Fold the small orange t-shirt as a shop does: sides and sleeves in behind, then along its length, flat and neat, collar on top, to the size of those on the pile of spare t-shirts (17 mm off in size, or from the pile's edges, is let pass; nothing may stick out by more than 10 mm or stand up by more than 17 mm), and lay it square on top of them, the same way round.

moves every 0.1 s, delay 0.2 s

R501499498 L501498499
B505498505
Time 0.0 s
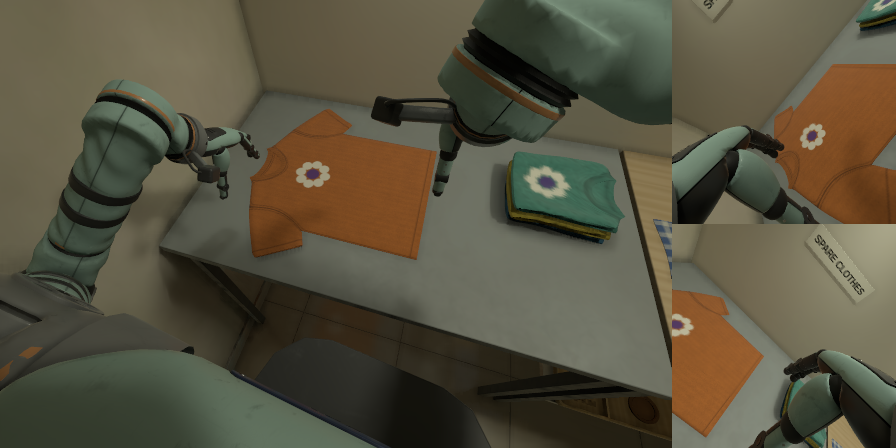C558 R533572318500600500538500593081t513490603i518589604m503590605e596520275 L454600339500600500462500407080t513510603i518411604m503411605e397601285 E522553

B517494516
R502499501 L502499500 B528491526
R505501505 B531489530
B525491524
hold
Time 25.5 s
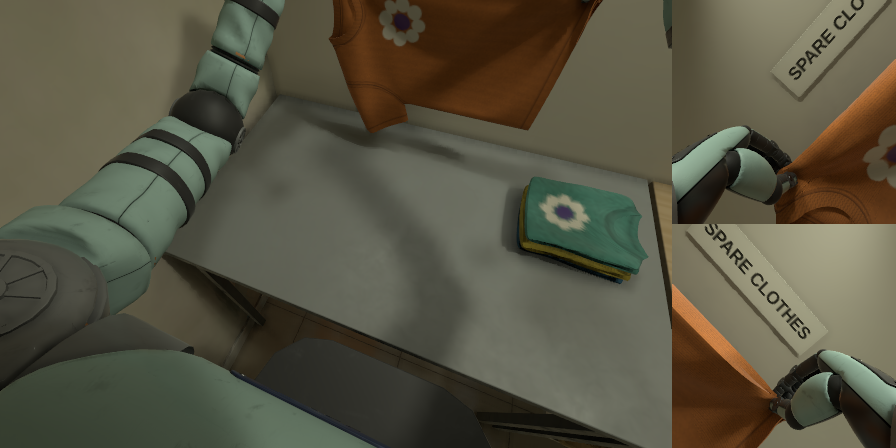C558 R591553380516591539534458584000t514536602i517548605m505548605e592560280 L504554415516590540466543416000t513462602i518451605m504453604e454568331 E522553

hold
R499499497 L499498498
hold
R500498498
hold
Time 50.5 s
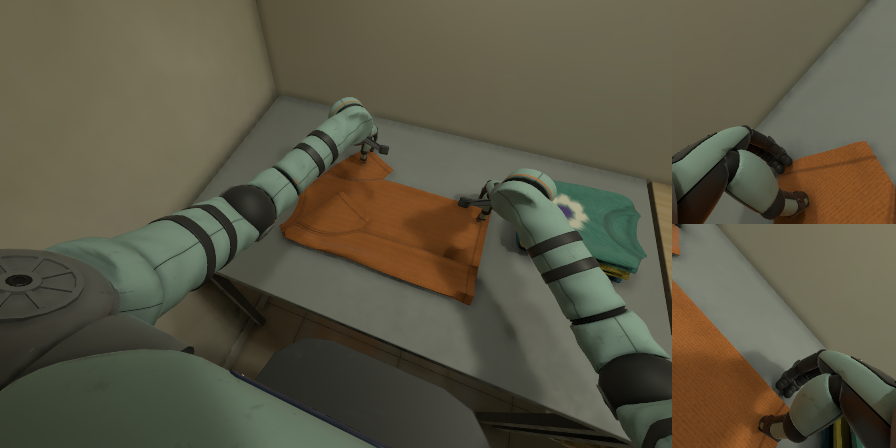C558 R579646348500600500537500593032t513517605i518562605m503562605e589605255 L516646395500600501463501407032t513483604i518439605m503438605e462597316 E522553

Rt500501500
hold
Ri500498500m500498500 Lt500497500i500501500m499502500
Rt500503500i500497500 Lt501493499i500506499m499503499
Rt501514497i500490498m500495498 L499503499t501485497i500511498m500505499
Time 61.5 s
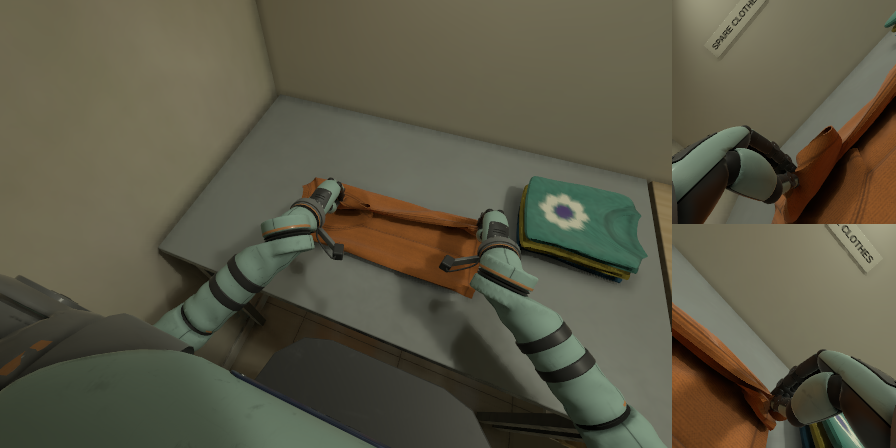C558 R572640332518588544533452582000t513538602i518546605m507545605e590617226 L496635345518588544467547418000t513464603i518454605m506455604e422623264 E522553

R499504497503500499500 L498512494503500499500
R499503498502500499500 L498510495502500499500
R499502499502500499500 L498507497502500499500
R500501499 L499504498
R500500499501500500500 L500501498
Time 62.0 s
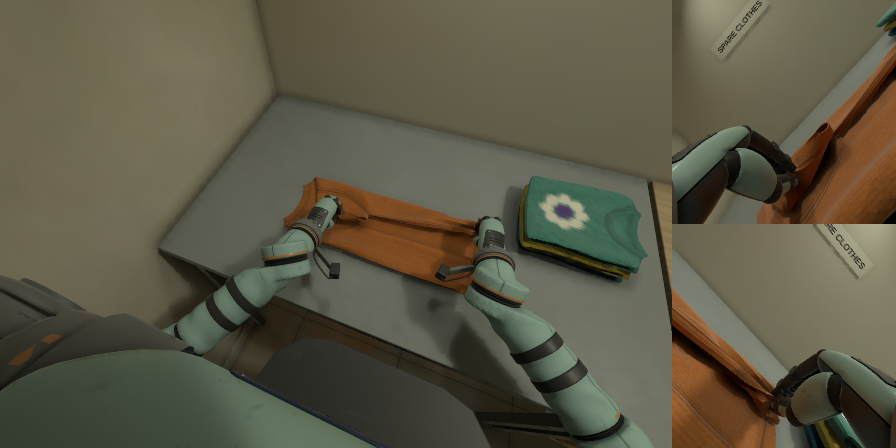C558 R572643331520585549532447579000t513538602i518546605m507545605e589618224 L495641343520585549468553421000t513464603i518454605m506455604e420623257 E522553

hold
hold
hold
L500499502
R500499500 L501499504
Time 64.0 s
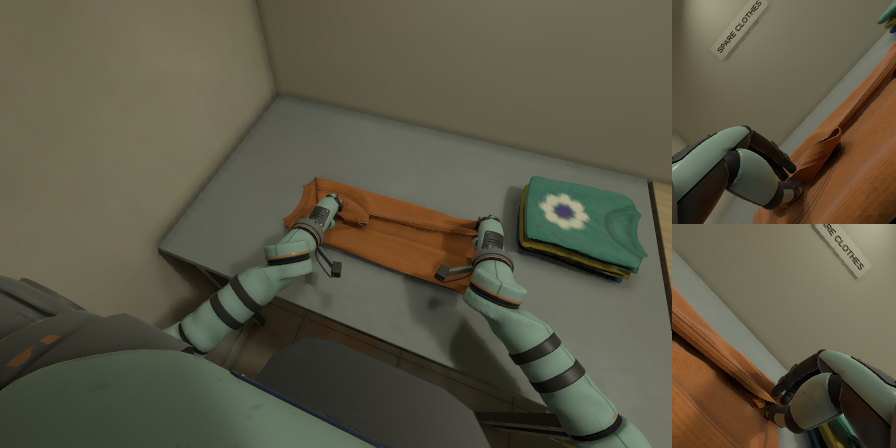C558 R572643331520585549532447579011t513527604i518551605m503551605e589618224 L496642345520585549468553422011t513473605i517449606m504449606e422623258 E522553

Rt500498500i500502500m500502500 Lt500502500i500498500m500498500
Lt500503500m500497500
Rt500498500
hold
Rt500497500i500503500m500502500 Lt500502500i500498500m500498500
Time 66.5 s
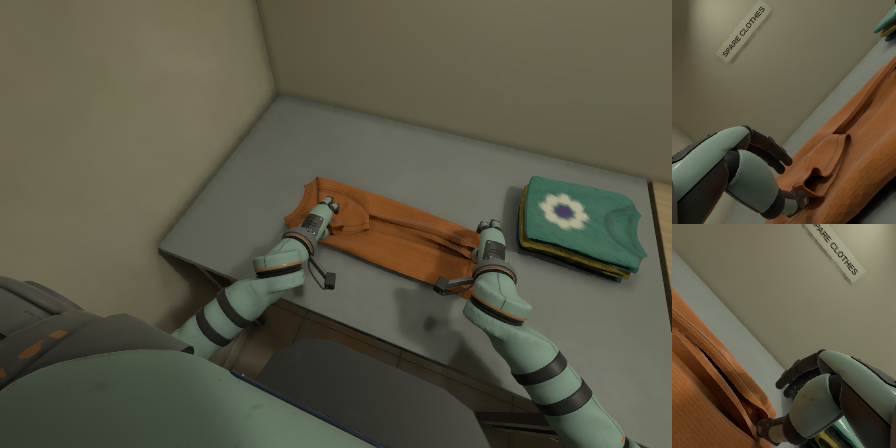C558 R569639324519586547532449580036t513514605i518563605m503563605e589619219 L493637337519586547468551420033t512483604i517438606m503438606e418622254 E522553

R499478498496500501500 L499478498496500502500t501503500i500498500m500498500
R499478498496500501500t500499500 L500477499496500501500
R500485499497500501500 L500485499
Lt500501500
hold
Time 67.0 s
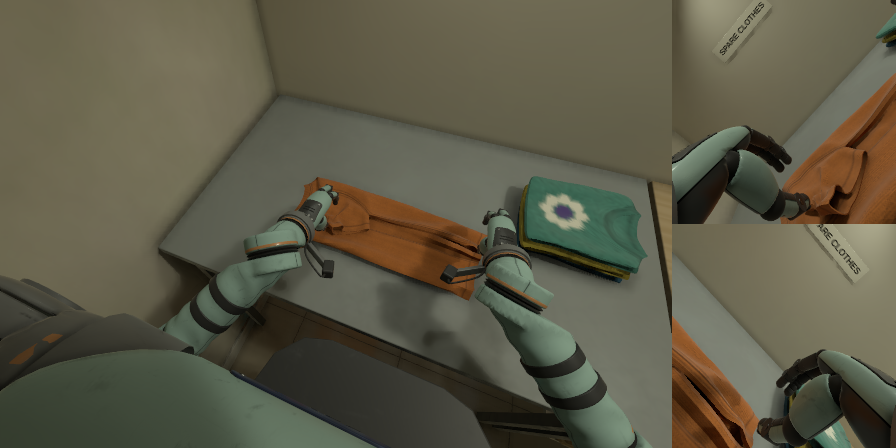C558 R569629323516590540533456584039t513513604i518564605m503565605e588619222 L492628336517590541466544417038t513486604i518436606m503435606e420622258 E522553

hold
hold
hold
hold
hold
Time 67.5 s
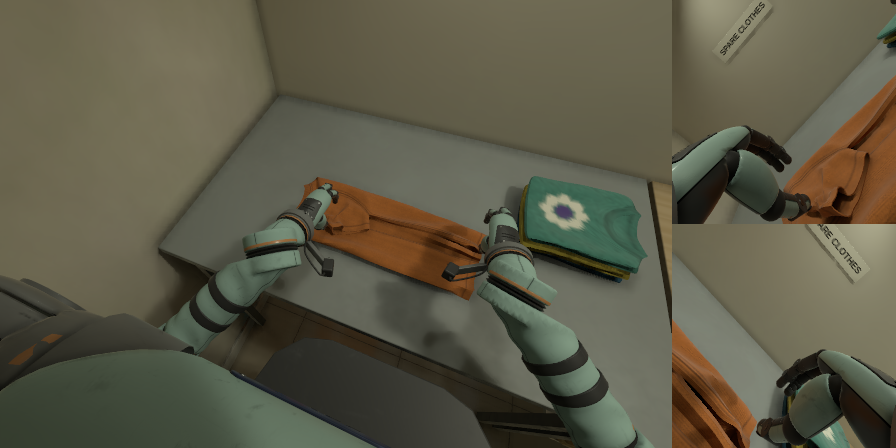C558 R569629323516590540533456584039t513513605i518564605m503565605e588619222 L492628336517590541467544417038t513486605i518436606m503435606e420622258 E522553

R499499499499500500500i500501500m500501500 L500499499499500501500t500499500
R499499499498500501500t500498500i500503500m500503500 L501500499497500502500i500502500m500501500
R500499500496501502500 L502500499496500502500t500498500i500501500
R500500501495501503500t500498500 L503500498495500502500t500497500i500503500m500503500
R499502501493500503500t500497500i500503500m501503500e499499508 L503501498493500503500t500495499i500504499m500502499
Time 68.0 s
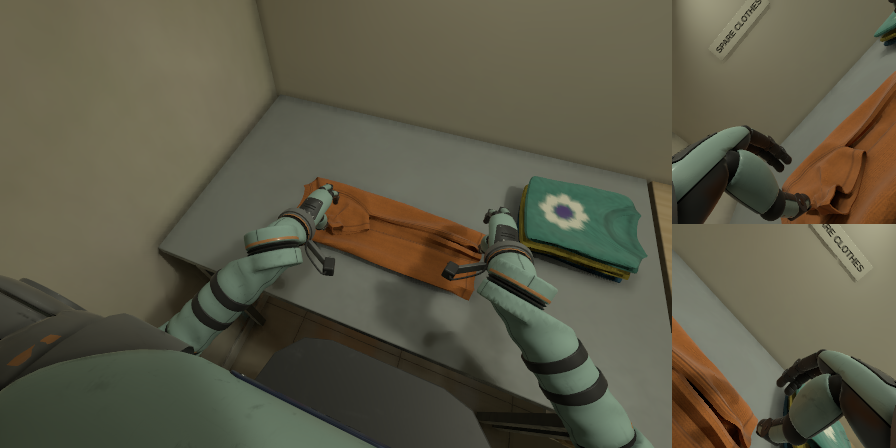C558 R569629323515592537535460585042t513512605i518567605m503567605e587619223 L493628336515591538466540415036t513486605i518437606m503436606e422623259 E522553

R499503500492500503500 L503503498492500504500t500487498i500509498m500505499
R499504500492500503500t500495500i500505500m500504500 L504504498491500504500t500497500i500502500m500503500
R499504501492500504500t500498500i500502500m500502500 L504504498491500503500t500492499i500506499m500504499
R499505501491500504500t500495500i499505500m500505500 L503504499491500503500t500502501i500499501m500501500
R498505501491500503500t500498500i499502500m500502500 L502505499492500504500t500496499i500503499m500502499
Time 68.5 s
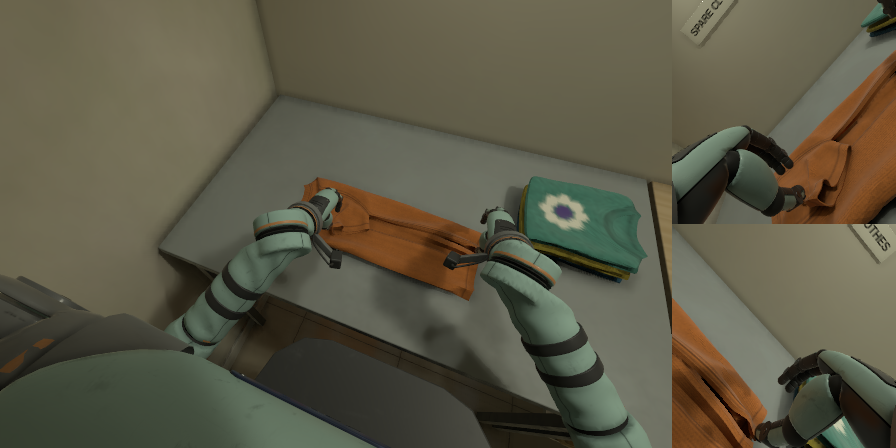C558 R568632323509597523537475589051t513508605i518571605m503571605e585619228 L495631335509597523464525410023t513477604i518443605m503441605e429625262 E522553

R498506501492500503500t500495500i500505500m500505500 L502506499492500504500t501485496i500509498m500506499e512501508
R498507501492500503500t500497500i500502500m500502500 L502507499491500504500t500499501i500502501m500504501e508500512
R498508502492500503500t500496500i500504500m500504500 L502508499491500503500i500500501m500503501e507500511
R498508502492500503500 L502510499492500503500t500501501i500500501m500501500e504499511
R499510501494500503500t500498500 L501511499494500503500t500503501i500499500m500501500e501499508
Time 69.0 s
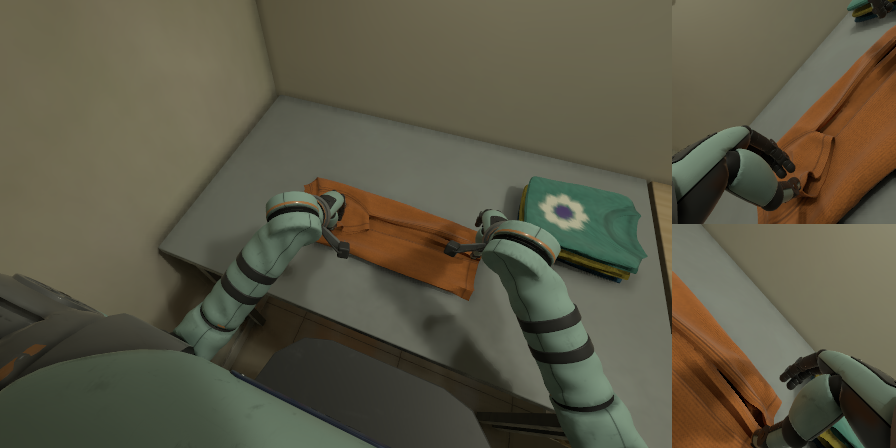C558 R567637324503600507538492592060t513503605i518576605m504575605e581619233 L496635334503600507462507408013t513472604i518447605m503445605e435625267 E522553

R500511500496500502500 L500511499496500502500m500501500e500500503
R500510499t500499500 L500511498i500499500e498500500
R499509499 L500509498e496500499
R499507499 L499507499e496499499
R500504499 L499504499e497499500
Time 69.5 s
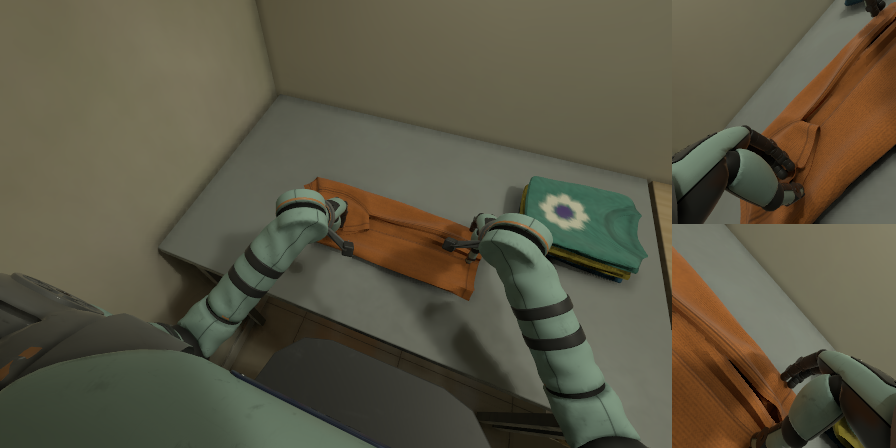C558 R566643324500600500538500593064t512501605i518577605m503577605e581619234 L496642334499600500462500407015t513474605i518447605m503447605e434625268 E522553

hold
L500500499
R500499499
hold
hold
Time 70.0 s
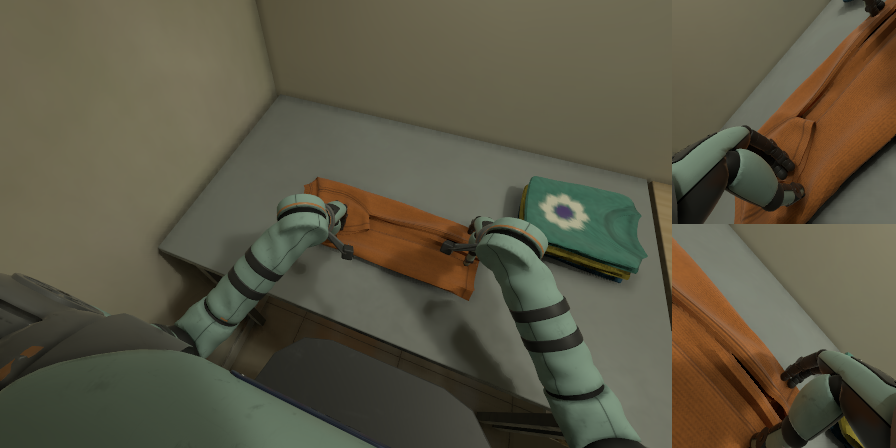C558 R567645324500600501538499593064t512501605i518577605m503577605e581619234 L496644334499600500462500407015t513475605i518447605m503447605e433625268 E522553

hold
R500499499
R500500499 L500501499
R500501499 L500502499
R500501500 L499501499
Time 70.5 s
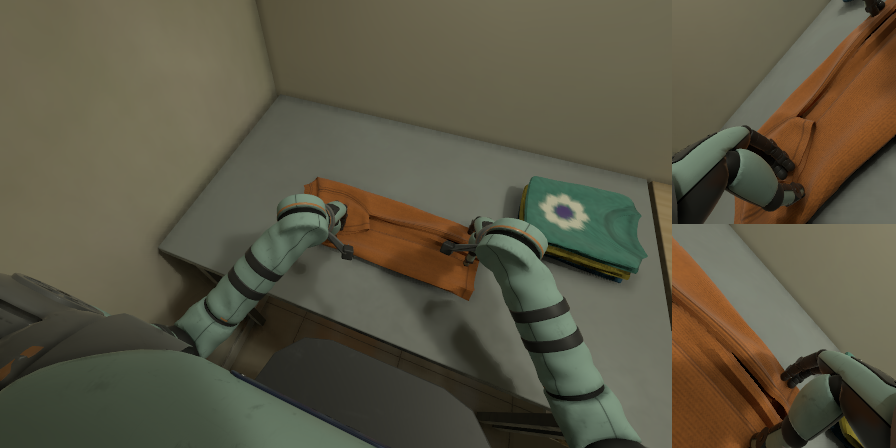C558 R567645324500600501538499593064t512501605i518577605m503577605e581619234 L496644334499600500462500407015t513475605i518447605m503447605e433625268 E522553

L500500499
R500500499 L500500500
L500501500
hold
hold
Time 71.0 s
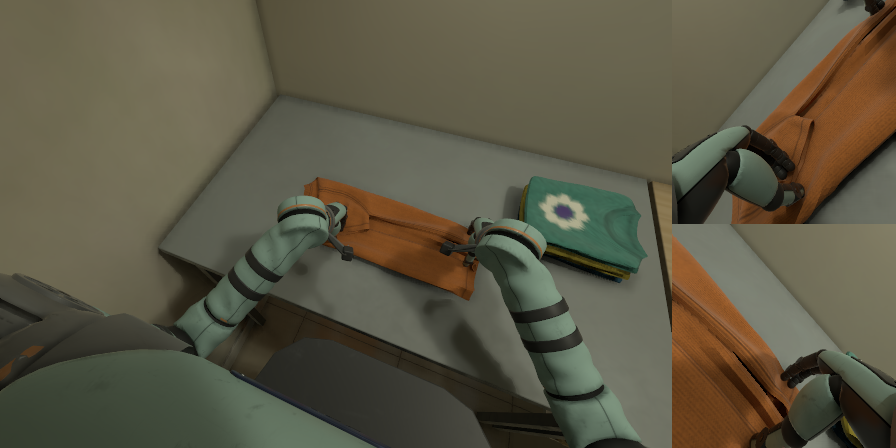C558 R567645324500600501538499593064t513501605i518578605m503577605e581619234 L496645334500600500462500407015t513475605i517447605m503447605e433625268 E522553

hold
R500500499500500500500
Li501500501
hold
hold
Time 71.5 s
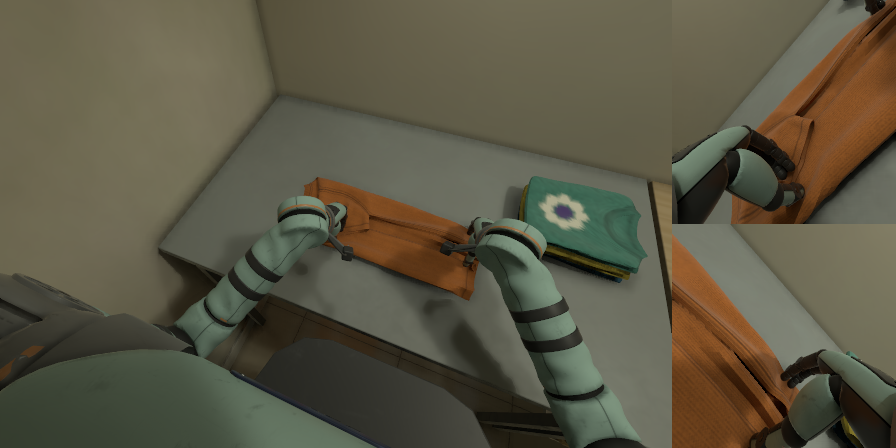C558 R567646324500600500538500593064t513501605i518578605m503577605e581619234 L496645334500600500462500407015t513475605i518447605m503447605e433625268 E522553

L500501499m500500501
Li500499500
hold
R500500500t500498499i500502500m500502500
L500500499m500499500
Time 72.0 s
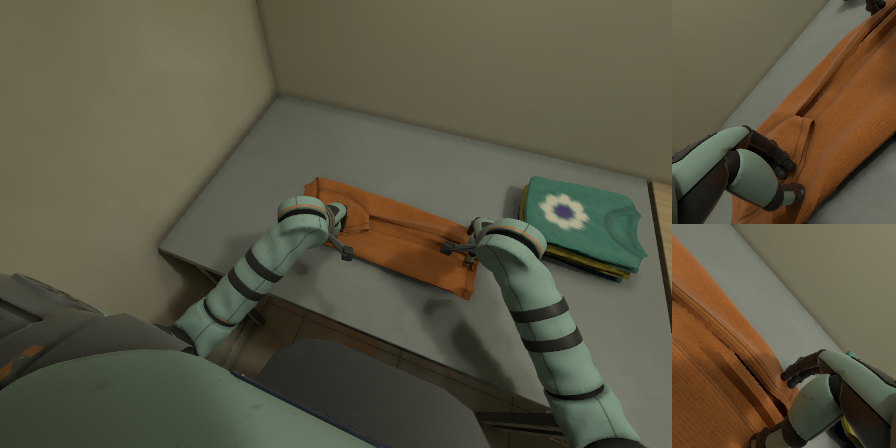C558 R567646324500600500538500593064t513501605i518578605m503577605e581619234 L496645334500600501462500407014t513475605i518448605m503447606e433625268 E522553

R500499501t500495500i500504500m500504500 Li500498500
R501499501
R501500501t501494500i500504500m500505500
R501500501m500503500
R500500501t501495499i500504500m500505500
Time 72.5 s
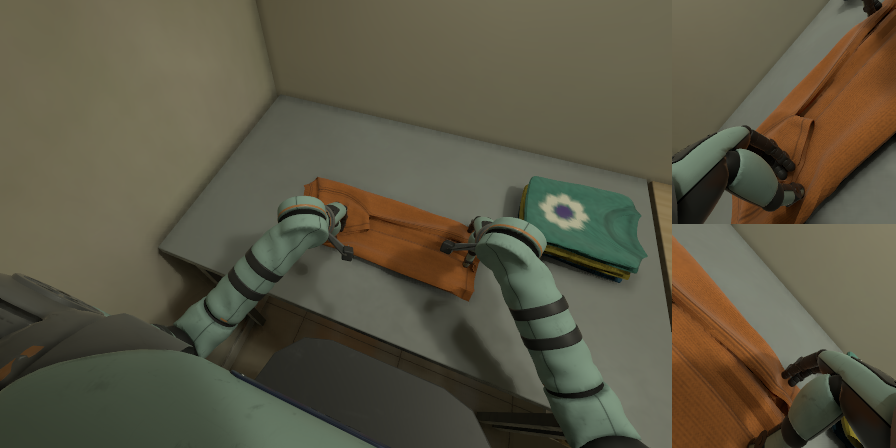C558 R567646325500600500538500593074t513495604i518582605m503582605e581619235 L496645334500600500462500407015t513475605i518447605m503447605e433625268 E522553

R500499501m500504500 L500501499
R501499501t500495499i500503500m500506500 Li499499501
R501500501m500505500 L500500499
R501500501t500496498i500503499m500506500 Lm500499501
R500500502
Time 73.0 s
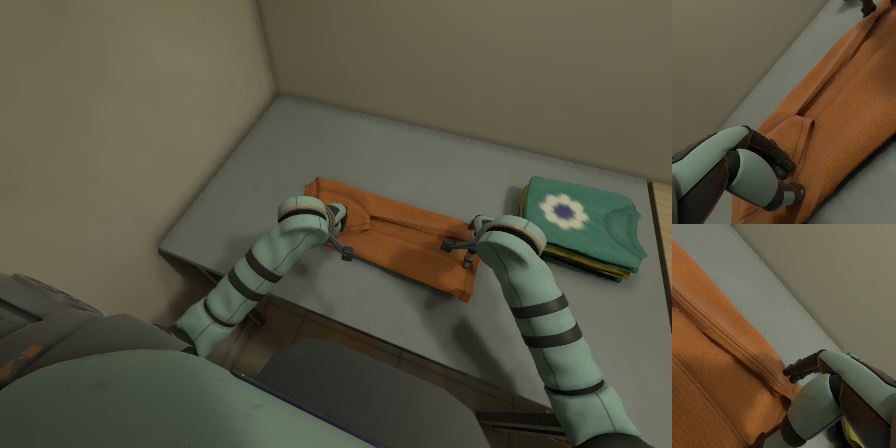C558 R567646326500600500538500593081t513489603i518586605m503588605e581619235 L496645334500600501462500407015t513475605i517447605m503447605e433625268 E522553

Ri500504499m500504500 Lm500499500
R500499500 Li501498500
Rt501500500
Rt500502501i500501500m500500499
Rt500504501
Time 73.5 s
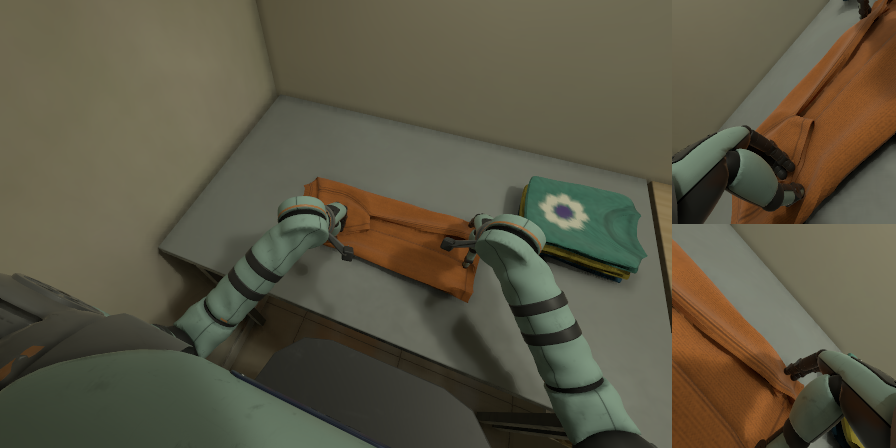C558 R568646327500600501538499593081t513487602i518589604m504592605e581618236 L496645334500600500462500407015t513475605i518447605m503447605e433625268 E522553

Rt500505502
Rt500505501m500499500
Rt500505501
Rt500505501m500498501
Rt500505501
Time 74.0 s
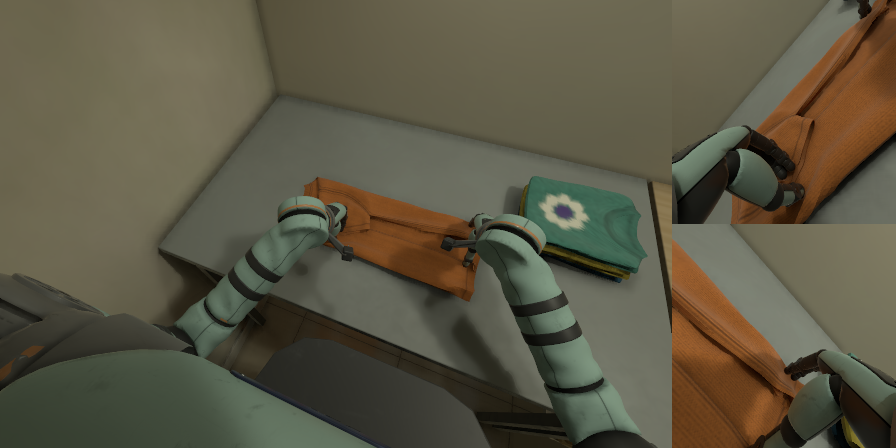C558 R568646327500600500538500593081t513492603i518590604m504591605e581618236 L496645334500600500462500407015t513475605i518447605m503447605e433625268 E522553

Rt501504501 Lm500499501
Rt501504501
Rm500499500
Rt501501500
Rm500499500
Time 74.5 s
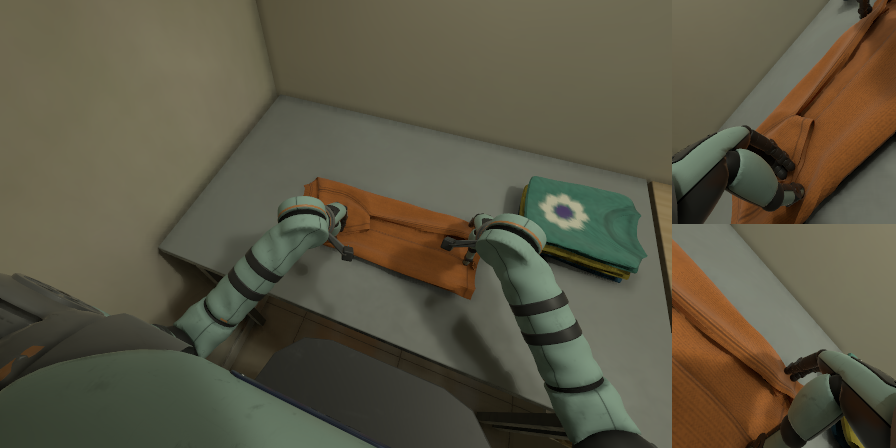C558 R568646327500600500538500593081t513494604i518590604m504590605e581618236 L496645334500600500462500407015t513475605i518447605m503447605e433625268 E522553

Rt500499499
hold
hold
Rt501501500
hold
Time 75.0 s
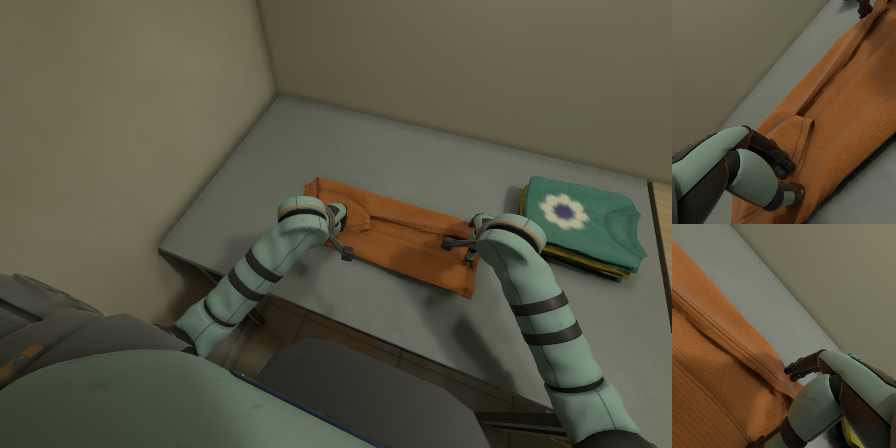C558 R568646327500600500538500593081t513493603i518590604m504590605e581618236 L496645334500600500462500407015t513475605i518447605m503447605e433625268 E522553

Li500499501
hold
hold
Li500498501
Rm499499500
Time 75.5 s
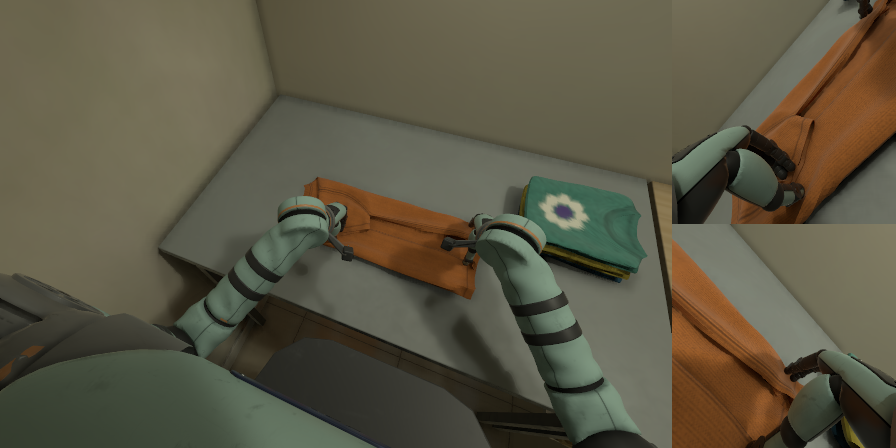C558 R568646327500600500538500593081t513494603i518590604m504590605e581618236 L496645334500600501462500407015t513475605i518447606m503447605e433625268 E522553

hold
Li500498500m500500499
Lm500500499
hold
Lm500500501
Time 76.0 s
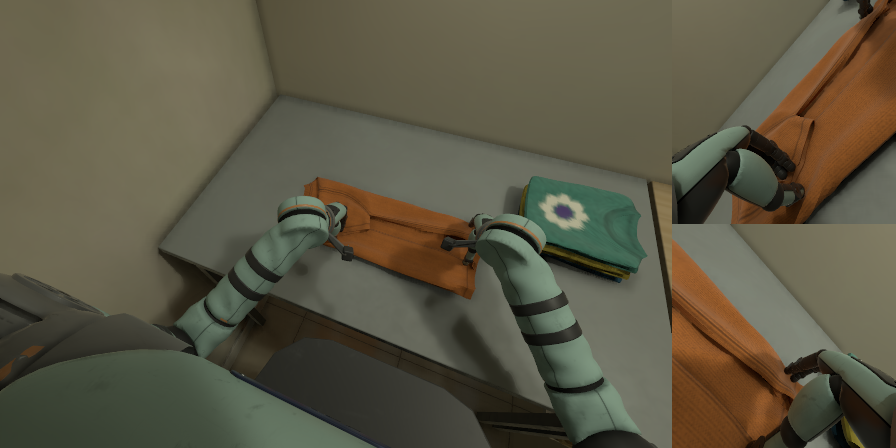C558 R568646327500600500538500593081t513494603i518590604m503589605e581618236 L496645334500600501462500407015t513475605i517447606m503447605e433625268 E522553

hold
Rm501500500 Li501498500
hold
hold
Rt500501500 Lm500499500
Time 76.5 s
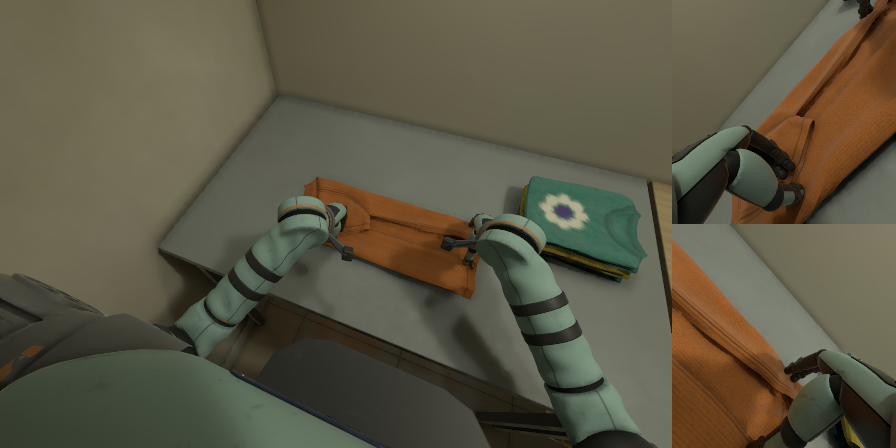C558 R568646327500600500538500593081t513494603i518590604m503589605e581618236 L496645334500600501462500407015t513475605i518447605m503447605e433625268 E522553

hold
R500497500 L500499499i500498501
R500494500 L500497499
R500490499 L500494499499499500500
R500487499t499497501 L500491499
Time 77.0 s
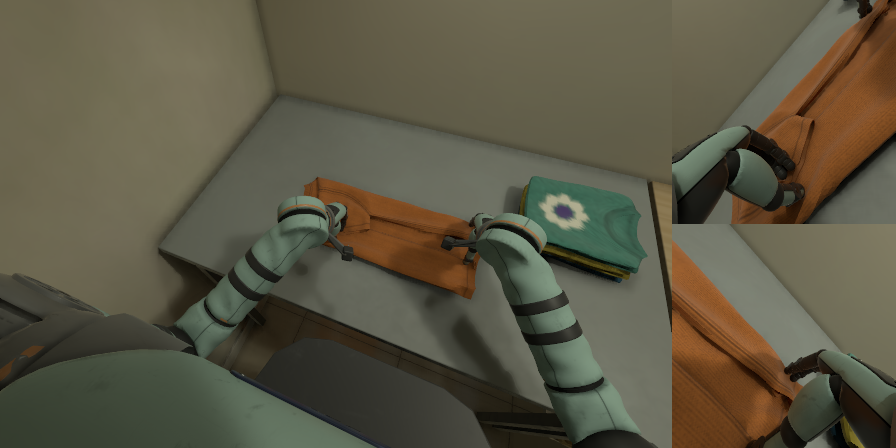C558 R568645327500600500538500593081t513494603i518590604m504589605e581618236 L496644334499600500462500407016t513475605i518446606m503447605e433625268 E522553

R496485499t499496501 L500489500t500503500i500496500m500497500
R490483499 L500488501t500501500i500500499m500499500
R485484500499500500500t500498500e494498510 L501488503t500505500i500496500m500495500
R480486501e498495513 L503488506t500503500i500498500m500497500
R478489502e500495513 L504489509t500505500i500496500m500495500e505497515
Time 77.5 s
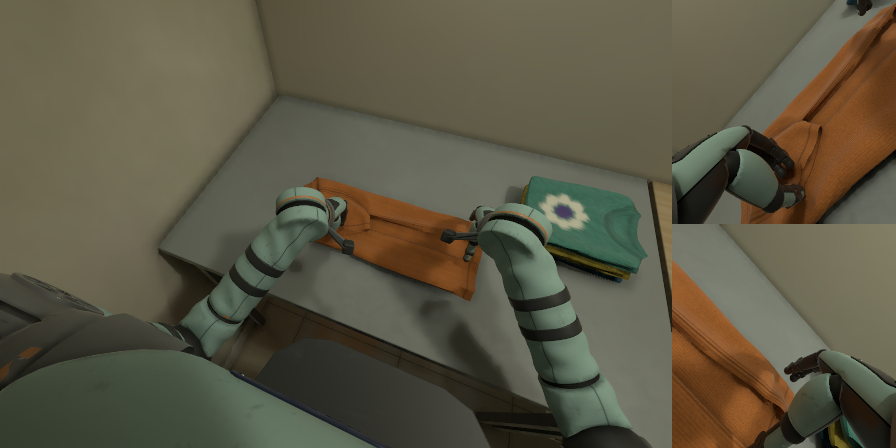C558 R564637327500600500538500593081t513490604i518590604m504589605e579618239 L496639335500600499463499407020t513477605i518444605m503444605e436625269 E522553

R479492501e501495512 L504490510t500505500i500495500m500495500e502497517
R479494501e502494511 L504491510e504497515
R479495501e501494512 L505492510t500505500i500495500m500495500
R479496501e501494512 L504494510m500497500
R480496501e501493512 L504495510t500504500i500496500m500496500
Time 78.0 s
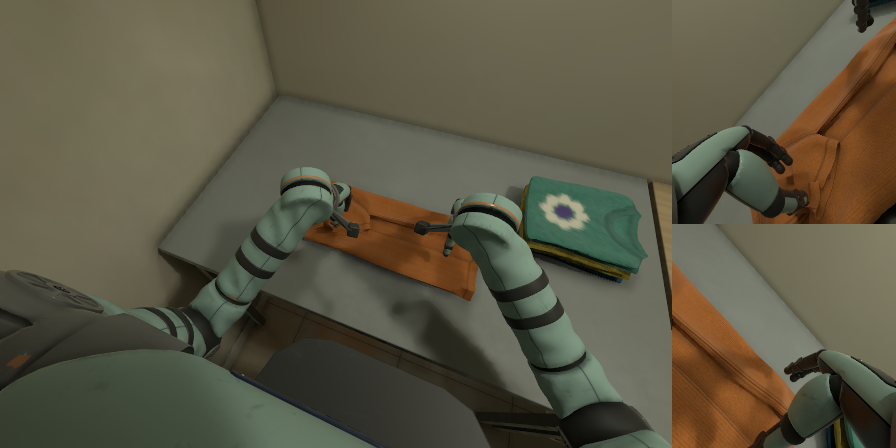C558 R552634328500600500538500593081t513490603i518590604m504589605e579615245 L498635340499600499463499407033t513483605i518437606m503437605e440624276 E522553

R482497501e500493511 L503496509t500504500m500497500
R485498500e499495509 L503497507i500496500m500496500
R489498500e500496507 L502498505t500505500m500496500
R492498500e502496506 L502497503t500509500i500492500m500492500
Re503497504 L501498501t500509500i499491500m500492500
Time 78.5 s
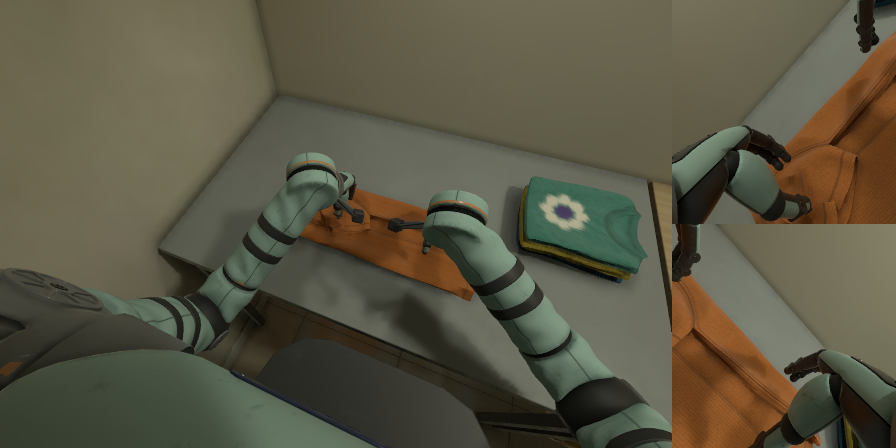C558 R543633328500600500538500593081t513490603i518590604m504589605e578612251 L500634345499600499463499407044t513488605i518432606m503432605e442622281 E522553

R499499499 Lt500507500
hold
Li500499500
hold
Lt500502500i500498499m500499500
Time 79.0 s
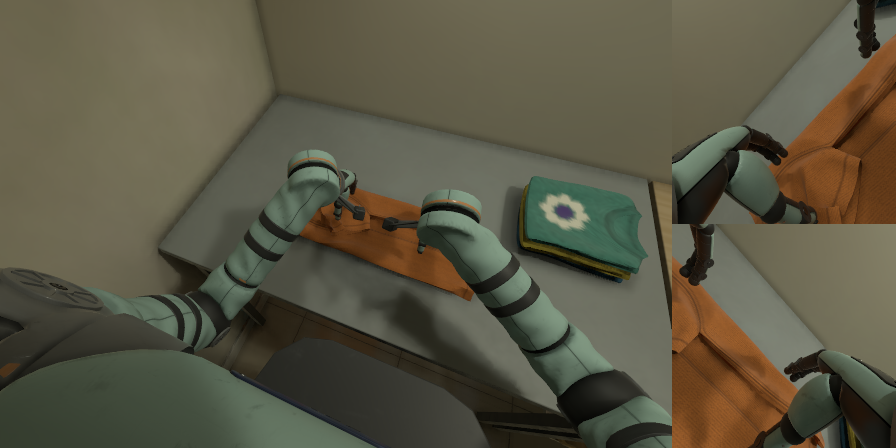C558 R542633329500600500538500593081t513490603i518590604m504589605e579611252 L500633346500600499463499407061t512497605i517423606m503424605e442622281 E522553

Lt500510499i500488497m500492499
Lt498522494i500476491m500482495
Lt500528488i500472487m500474490
Lt499524486i500477487m500475488
Lt501515488
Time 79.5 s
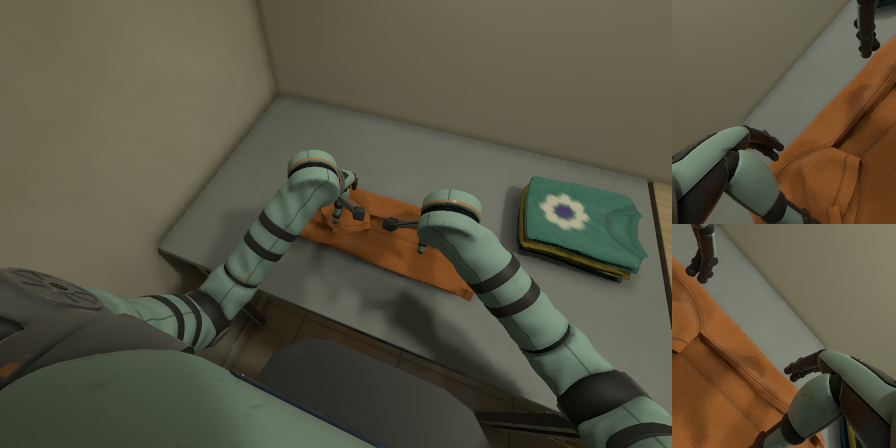C558 R542633329500600500538500593081t513490603i518590604m504589605e579611252 L500633346500600499463499407080t511516601i518403599m503408601e442622281 E522553

Lm500490493
Lm500495497
hold
Rt500499500i500501500m500501500
Rt500493497i500507496m500505498
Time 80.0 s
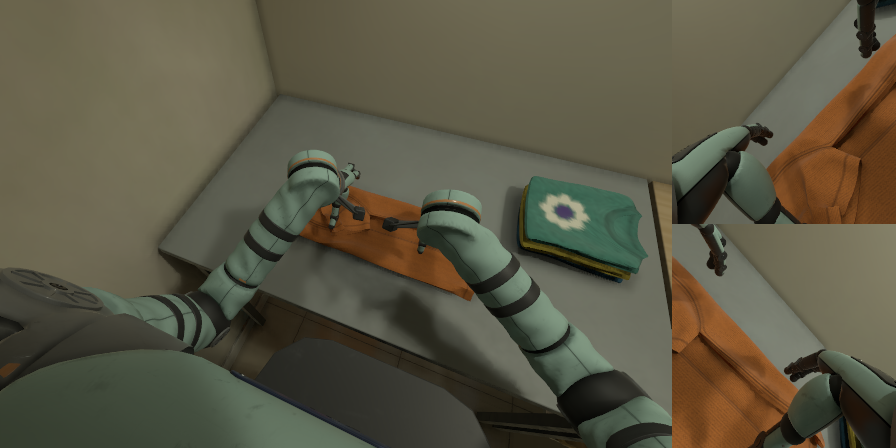C558 R542633329500600500538500593081t513490603i518590604m504589605e579611252 L500634346500600499463499407080t513531589i518390590m503390591e442622281 E522553

Rt499487493i500514492m500512494
Rt500483489i500520487m500516490
Rt499485488i500513490m500516488
Ri500508492
Ri500505494
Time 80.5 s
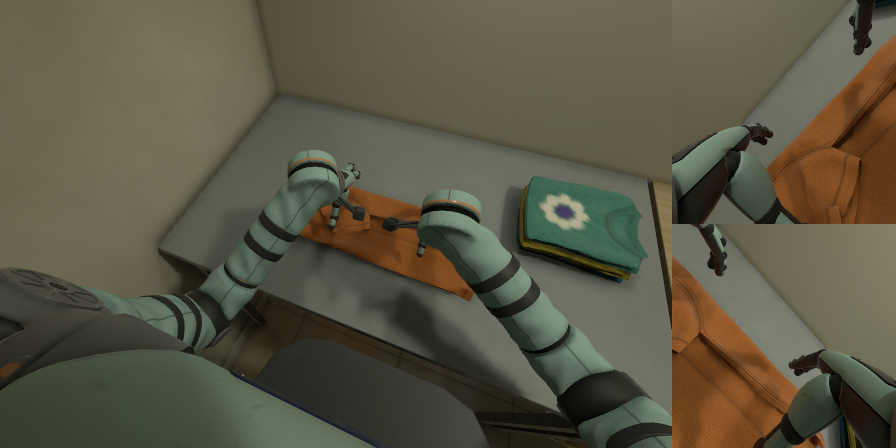C558 R542633329500600500538500593081t512473594i518606595m504605596e579611252 L500634346500600499463499407080t513531589i518390590m503389591e442622281 E522553

Rt501498498i500504496m500503498
hold
R500502499 L501502499
R499507499501500500500 L502507499
R499511500 L502510498
